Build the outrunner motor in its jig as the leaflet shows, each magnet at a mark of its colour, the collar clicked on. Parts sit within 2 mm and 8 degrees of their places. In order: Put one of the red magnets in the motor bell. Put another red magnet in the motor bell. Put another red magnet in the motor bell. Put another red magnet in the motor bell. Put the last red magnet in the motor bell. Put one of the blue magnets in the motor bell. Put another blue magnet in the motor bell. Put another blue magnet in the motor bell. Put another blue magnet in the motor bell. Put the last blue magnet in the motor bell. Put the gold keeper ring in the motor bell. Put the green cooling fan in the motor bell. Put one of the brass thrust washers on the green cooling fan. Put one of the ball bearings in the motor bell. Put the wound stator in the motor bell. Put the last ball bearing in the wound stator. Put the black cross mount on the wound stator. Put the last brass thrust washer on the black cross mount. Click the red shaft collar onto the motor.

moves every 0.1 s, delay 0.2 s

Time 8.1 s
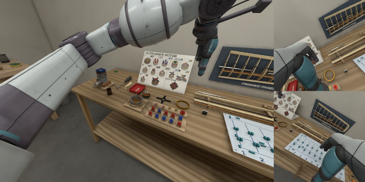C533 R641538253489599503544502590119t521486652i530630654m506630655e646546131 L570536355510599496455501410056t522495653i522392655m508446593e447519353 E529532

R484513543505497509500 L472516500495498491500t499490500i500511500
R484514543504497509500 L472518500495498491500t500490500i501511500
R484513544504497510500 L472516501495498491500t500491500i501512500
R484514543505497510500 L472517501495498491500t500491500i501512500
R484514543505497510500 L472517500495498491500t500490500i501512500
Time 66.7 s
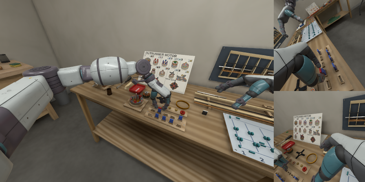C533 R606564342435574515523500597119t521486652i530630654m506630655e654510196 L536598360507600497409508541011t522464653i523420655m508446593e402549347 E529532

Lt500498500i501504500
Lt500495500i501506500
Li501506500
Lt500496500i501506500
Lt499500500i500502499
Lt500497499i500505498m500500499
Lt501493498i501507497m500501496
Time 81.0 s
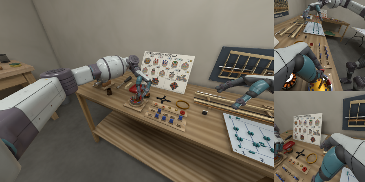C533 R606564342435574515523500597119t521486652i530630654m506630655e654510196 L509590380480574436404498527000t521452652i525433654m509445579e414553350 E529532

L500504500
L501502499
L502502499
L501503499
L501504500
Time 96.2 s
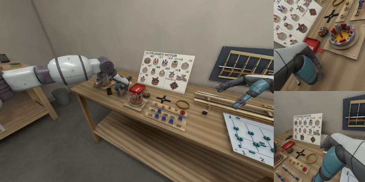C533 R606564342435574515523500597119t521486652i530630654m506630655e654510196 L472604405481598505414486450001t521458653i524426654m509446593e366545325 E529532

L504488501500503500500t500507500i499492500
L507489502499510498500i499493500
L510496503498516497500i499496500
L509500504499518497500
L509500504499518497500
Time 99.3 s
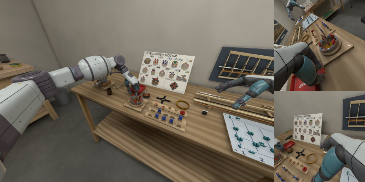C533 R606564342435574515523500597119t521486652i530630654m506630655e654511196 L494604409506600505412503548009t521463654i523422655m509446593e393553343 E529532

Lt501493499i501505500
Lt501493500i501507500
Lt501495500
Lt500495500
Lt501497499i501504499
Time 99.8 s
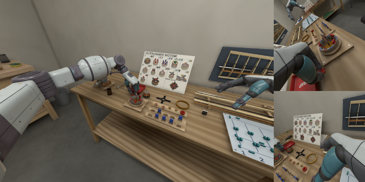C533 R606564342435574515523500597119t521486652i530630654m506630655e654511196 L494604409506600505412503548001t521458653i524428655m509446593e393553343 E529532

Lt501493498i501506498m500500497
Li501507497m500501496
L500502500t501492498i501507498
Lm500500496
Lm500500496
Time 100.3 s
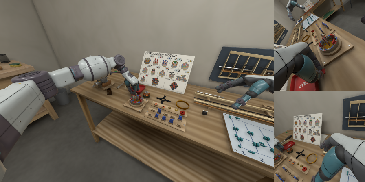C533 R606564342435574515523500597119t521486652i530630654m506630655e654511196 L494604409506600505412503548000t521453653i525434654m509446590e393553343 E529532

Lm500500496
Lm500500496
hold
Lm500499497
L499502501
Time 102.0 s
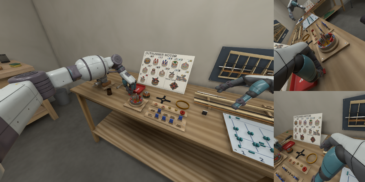C533 R606564342435574515523500597119t521486652i530630654m506630655e654510196 L488604410506600505411503545000t521451653i526435655m509445580e390553341 E529532

L489502495500486500500
L489502495500486500500
L489502495500486500500
L490502495500486500500
L492502496500486500500
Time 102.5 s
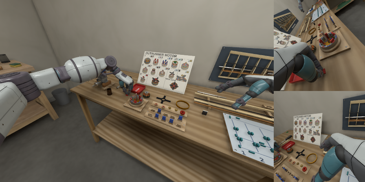C533 R606564342435574515523500597119t521486652i530630654m506630655e654511196 L483604408505600506402503521000t521451653i526435655m509445580e378551334 E529532

L493502497500486500500
L493502497500486500500e484492488
L493502496500485500500e485493488
L493502496500485500500
L493502496500486499500
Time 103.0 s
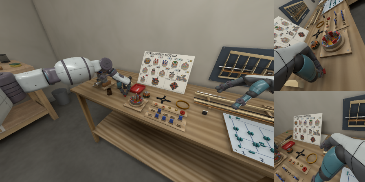C533 R606564342435574515523500597119t521486652i530630654m506630655e654510196 L479604406503600507400503495000t521451653i526435655m509445580e370549328 E529532

L491502495500486500500
L491501495500487500500
L494495497500492500500
L498488499
L500481500
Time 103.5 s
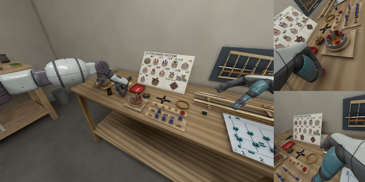C533 R606565342435574515523500597119t521486652i530630654m506630655e654511196 L475604404501600507405503469000t521451653i526435655m509445580e363548322 E529532

L500478500
L500481500
L500487500
L500493500
hold
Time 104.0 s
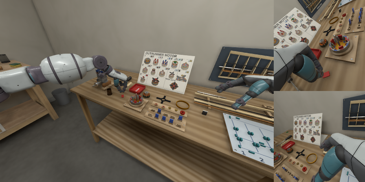C533 R606565342435574515523500597119t521486652i530630654m506630655e654511196 L474595404501600507406503467000t522451653i526435655m509445580e362546321 E529532

Lt500498499i500502499m500500502
Lm500500503
Li499501500
Lt500504501i499492502m500501502
Lt500519504i497473504m500501504
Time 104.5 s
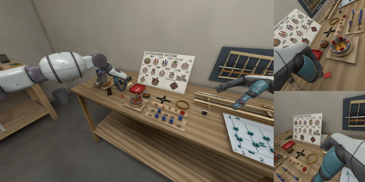C533 R606565342435574515523500597119t521486652i530630654m506630655e654511196 L474594404501600507406503467000t521452653i525435654m509445582e362546321 E529532

Lt499540504i497455502m500501506
Lt501546501i498453499m500500508
Lt501537498m500500503
Lt501528495i500478495m499500504
hold
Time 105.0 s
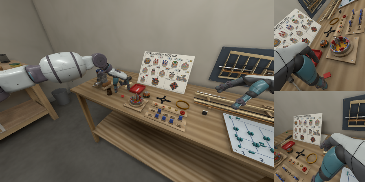C533 R606565342435574515523500597119t521486652i530630654m506630655e654511196 L474594404501600507406503467056t521493656i522386657m509446590e362546321 E529532

hold
hold
L500501501t500499501i500502501
L500502501t500495501i500506501
L500503501t500491501i500509501
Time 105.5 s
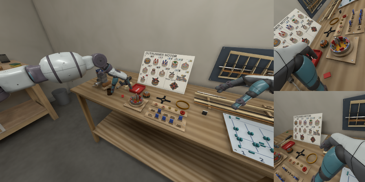C533 R606565342435574515523500597119t521486652i530630654m506630655e654511196 L474594404501600507406503467084t522514652i522373654m508446593e362546321 E529532

L500503501500501500500t500489501i500510500
L500503501t500489501i500510500
L500503501499501500500i500510500
L500503501499502500500t500496499i500511499
L500504501t500498498i500511493
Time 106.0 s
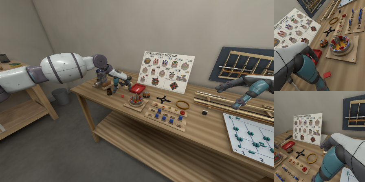C533 R606565342435574515523500597119t521486652i530630654m506630655e654511196 L474595404501600507405503468063t522500656i522387655m508446593e362546322 E529532

L500504501499501500500t500495499i501511488
L500504501499502500500t499492500i502510484
L500503501t500492499i503509487
L500503501499501499500t500490493i502509492
L500503501499502499500t502489485i501509497e501498501
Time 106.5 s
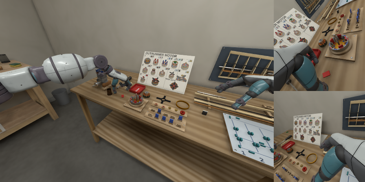C533 R606565342435574515523500597119t521486652i530630654m506630655e654511196 L474597405501600506404503471046t521492653i524406640m508446593e363547323 E529532

L500504502t502488481i500506499
L500504502499502500500t502490486i501504500
L500504501t500491493i500502500
L500503501499501500500t500491498
L499503501499502500500t500502502i500502499
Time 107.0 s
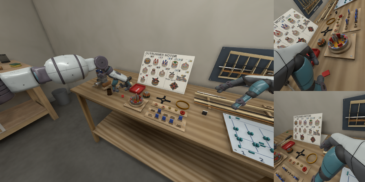C533 R606565342435574515523500597119t521486652i530630654m506630655e654511196 L474599406502600504403503474023t524475634i526416635m508446593e364547324 E529532

L499503501t501498498i501506498m501500497
L500504501500502500500t500499499i500500501m500499500
L500504501t500495499i500499501
L500504501499501500500t500499500i500499501
L500503501499501500500t501495499i501505498m500500498
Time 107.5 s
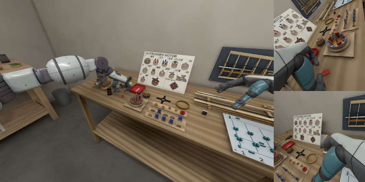C533 R606565342435574515523500597119t521486652i530630654m506630655e654511196 L474601406502600503403503477016t524469633i526419635m508446592e365547324 E529532

L500503502499502500500t500498500i500499500m500501500
L500503502m500500501
L500503501499501500500
L500503500499501500500
L500503501500501500500
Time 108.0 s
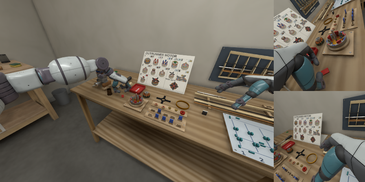C533 R606565342435574515523500597119t521486652i530630654m506630655e654511196 L474603407502600501402503480014t524466633i526418635m508446593e366548325 E529532

L500503501500501500500
L499502501
L499502501
L500502500500501500500
hold
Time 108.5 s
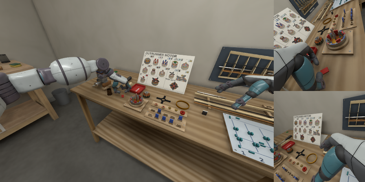C533 R606565342435574515523500597119t521486652i530630654m506630655e654511196 L474604407502600501402503481014t524466633i526417635m508445593e367549326 E529532

hold
hold
L500508500
L500515499
L500516499
L500512499
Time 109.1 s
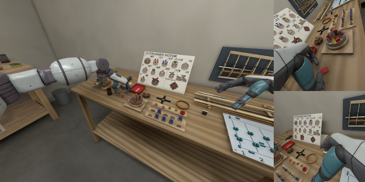C533 R606565342435574515523500597119t521486652i530630654m506630655e654511196 L474606407503600501402503482014t524466633i526417635m508445593e367549326 E529532

L500507499
L500503500
hold
Li499500501
Lt500499501i500501501
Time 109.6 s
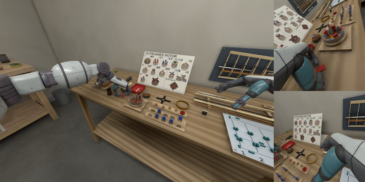C533 R606565342435574516523500597119t521486652i530630654m506630655e654511196 L474611407503600501402503482014t524466633i526418635m508445593e367551326 E529532

L500502500t500495501i500504501
Lt500495500
Li500505500
Li500505500
L499502500
Lt500499500i500504500
Lt500498500i500504500
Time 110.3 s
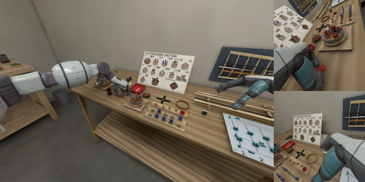C533 R606565342435574515523500597119t521486652i530630654m506630655e654511196 L474610407503600501402503482007t524461633i526423635m508445593e367551326 E529532

Lt500497500i500504500
Lt500501500i500499500
Lt500499499i500501499m500500499
Lt500498499i500502499m500501496
hold
Lt500497499m500500496
Li500503499m501500496
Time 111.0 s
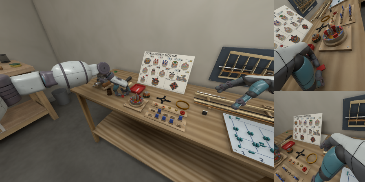C533 R606565342435574515523500597119t521486652i530630654m506630655e654511196 L474611407503600501402503482004t524460633i527426634m508445592e367551326 E529532

L499500500m501500496
Lm500500496
L500498500
L500497500t501496499i501504499m500500496
L500495500
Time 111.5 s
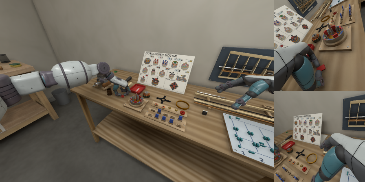C533 R606565342435574515523500597119t521486652i530630654m506630655e654511196 L474610407503600500402503482003t524460633i527426635m509446585e367551326 E529532

L500493500m500500496
L500490500e500493501
L500488500e500492501
L500485500i500505498m500499498e500497500
L500485500e500498500
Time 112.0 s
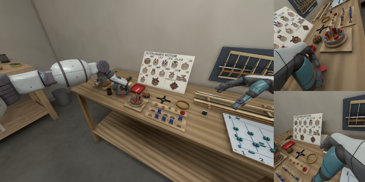C533 R606564342435574515523500597119t521486652i530630654m506630655e654510196 L474607407502600500402502482003t524460633i527427635m509446580e367549326 E529532

L500487500
L500489500
L500494500
L500498500
hold
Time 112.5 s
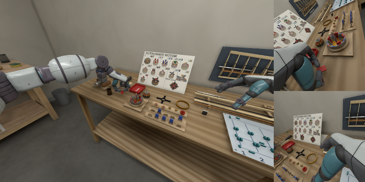C533 R606564342435574515523500597119t521486652i530630654m506630655e654510196 L474600406502600501402503482004t524460633i527427635m509445578e367547326 E529532

hold
L500488500
L500475500
L500464500
L499460499
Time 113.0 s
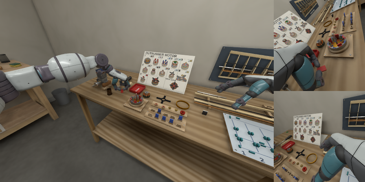C533 R606564342435574515523500597119t521486652i530630654m506630655e654510196 L474596406503600501402503482004t524460633i527427635m509445578e367547326 E529532

L495466495502500501500
L492476492504500501500e490491491
Re501503499 L491486490509500501500
L491492490513500502500
L492497489515500503500
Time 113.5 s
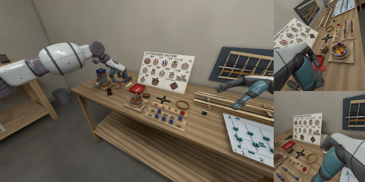C533 R606565343435574515523500597119t521486652i530630654m506630655e654511196 L472580404502600506402503482004t524460633i527427635m509445578e365544324 E529532

L493496490516500503500
L493499490515500502500
L493500490515500502500
L493501491515500502500
L494502491516500502500
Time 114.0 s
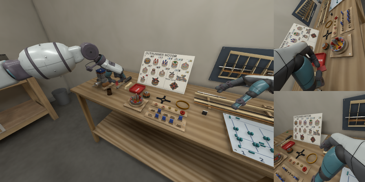C533 R606565342435574515523500597119t521486652i530630654m506630655e654511196 L467577400497594534402503482004t524460633i527427635m509445578e355542314 E529532

L494502491516500503500
L494502491515500503500
L494501492515500502500
L493502492515500502500
L493502491516500503500
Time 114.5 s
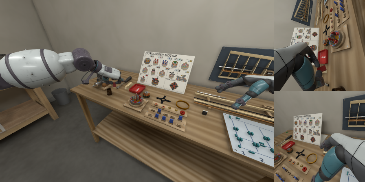C533 R606565342435574515523500597119t521486652i530630654m506630655e654511196 L463578397492580559402503483004t524460633i527427635m509445578e347541304 E529532

L494502492516500503500
L494503492515500502500
L493503492515500502500
L492503492516500503500e491501485
L492504491516500503500e491503485
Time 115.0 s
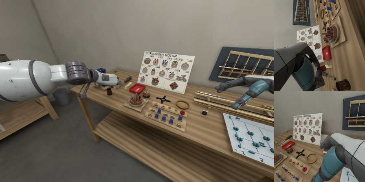C533 R606565342435574515523500597119t521486652i530630654m506630655e654511196 L460578393489559580402504483004t524460633i527427635m509445578e341540294 E529532

L492505491516500503500
L492507491515500503500
L491512491513500502500
L491515492510500501500
L493521493506500501500
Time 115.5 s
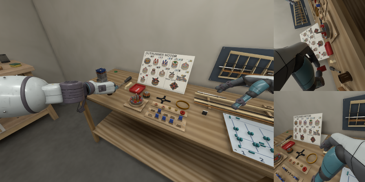C533 R606564342435574515523500597119t521486652i530630654m506630655e654511196 L455580389486534593401504484004t524460633i527427635m509445578e337541286 E529532

L496526495
L498528498
L499527500
L500525500
L499521500
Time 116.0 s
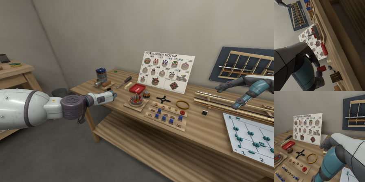C533 R606564342435574515523500597119t521486652i530630654m506630655e654511196 L453592386486526595401504484004t524460633i527427635m509445578e336541284 E529532

L500511500
L500504500
hold
hold
L500505499
L500509499
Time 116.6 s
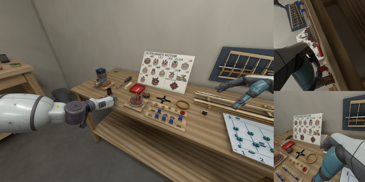C533 R606564342435574515523500597119t521486652i530630654m506630655e654511196 L452599387486526595401504484004t524460633i527427635m509445578e337542287 E529532

L500510500
L500507501
L500504500
hold
hold
